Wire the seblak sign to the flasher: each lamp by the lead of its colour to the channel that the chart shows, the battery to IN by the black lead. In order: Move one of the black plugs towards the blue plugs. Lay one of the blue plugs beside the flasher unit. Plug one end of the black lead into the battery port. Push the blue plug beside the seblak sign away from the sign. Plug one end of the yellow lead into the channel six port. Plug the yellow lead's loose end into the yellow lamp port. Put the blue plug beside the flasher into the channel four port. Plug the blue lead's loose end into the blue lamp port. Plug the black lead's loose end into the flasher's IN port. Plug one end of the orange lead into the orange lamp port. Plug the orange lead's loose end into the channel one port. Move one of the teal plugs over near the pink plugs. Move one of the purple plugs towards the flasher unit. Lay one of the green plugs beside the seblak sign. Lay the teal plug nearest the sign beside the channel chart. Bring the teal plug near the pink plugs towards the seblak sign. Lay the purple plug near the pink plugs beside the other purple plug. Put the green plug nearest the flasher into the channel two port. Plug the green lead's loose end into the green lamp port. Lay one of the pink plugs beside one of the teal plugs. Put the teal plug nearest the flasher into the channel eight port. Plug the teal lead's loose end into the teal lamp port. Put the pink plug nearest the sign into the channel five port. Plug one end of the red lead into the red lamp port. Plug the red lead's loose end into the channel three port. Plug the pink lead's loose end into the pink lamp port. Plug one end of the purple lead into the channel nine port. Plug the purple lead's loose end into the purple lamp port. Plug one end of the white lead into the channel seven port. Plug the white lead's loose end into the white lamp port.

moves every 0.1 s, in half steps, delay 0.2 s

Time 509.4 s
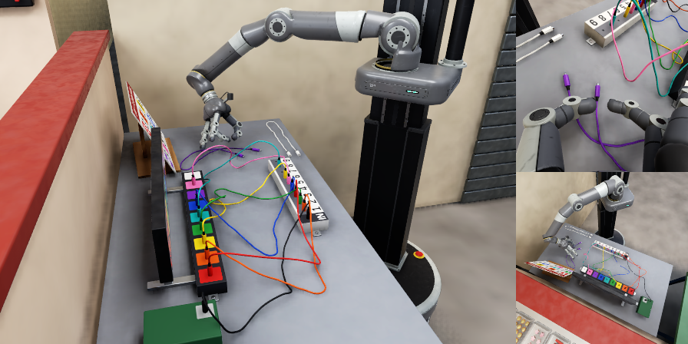C529 R472672619546571447438483424016t500479658i530625657m500519661r470624657e517565630

R525538478502502504500
R515532489
R505522498
R500516500
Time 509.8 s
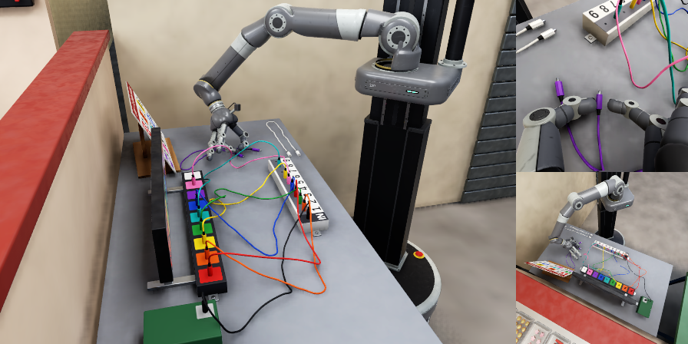C529 R478680614544573447437483424016t500479658i530625657m500519661r470624657e517563629

R500510500
hold
hold
hold
